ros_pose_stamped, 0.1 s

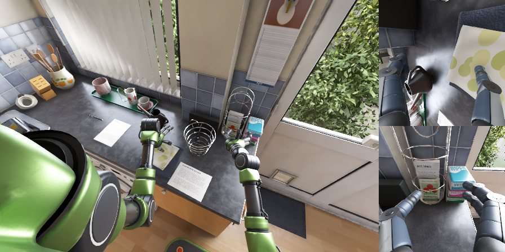R 702 19 179, 94 -2 -33, 2 -99 13, 80, tips 0 -49 145, 12 48 146, -12 48 147. L 565 398 80, 66 0 -75, -75 0 -66, 126, tips 0 75 145, 12 -74 147, -12 -74 147. Camera 104 34 857, 59 27 -76, 42 -91 0
right_pose: {position: {x: 0.7015, y: 0.0187, z: 0.1791}, orientation: {x: 0.814, y: 0.045, z: 0.578, w: 0.047}}
right_gripper: {position: 0.0805}
right_thumb: {thumb_x: 0.0000, thumb_y: -0.0495, thumb_z: 0.1453}
right_index: {index_x: 0.0115, index_y: 0.0478, index_z: 0.1465}
right_middle: {middle_x: -0.0115, middle_y: 0.0484, middle_z: 0.1465}
left_pose: {position: {x: 0.5651, y: 0.3983, z: 0.0800}, orientation: {x: -0.662, y: 0.661, z: -0.250, w: 0.250}}
left_gripper: {position: 0.1261}
left_thumb: {thumb_x: 0.0000, thumb_y: 0.0754, thumb_z: 0.1454}
left_index: {index_x: 0.0115, index_y: -0.0741, index_z: 0.1465}
left_middle: {middle_x: -0.0115, middle_y: -0.0741, middle_z: 0.1465}

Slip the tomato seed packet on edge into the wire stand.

right_pose: {position: {x: 0.6823, y: 0.0035, z: 0.1924}, orientation: {x: 0.813, y: 0.044, z: 0.579, w: 0.048}}
right_gripper: {position: 0.0807}
right_thumb: {thumb_x: 0.0000, thumb_y: -0.0490, thumb_z: 0.1453}
right_index: {index_x: 0.0115, index_y: 0.0475, index_z: 0.1465}
right_middle: {middle_x: -0.0115, middle_y: 0.0480, middle_z: 0.1465}
left_pose: {position: {x: 0.5654, y: 0.3985, z: 0.0798}, orientation: {x: -0.662, y: 0.661, z: -0.249, w: 0.250}}
left_thumb: {thumb_x: 0.0000, thumb_y: 0.0752, thumb_z: 0.1454}
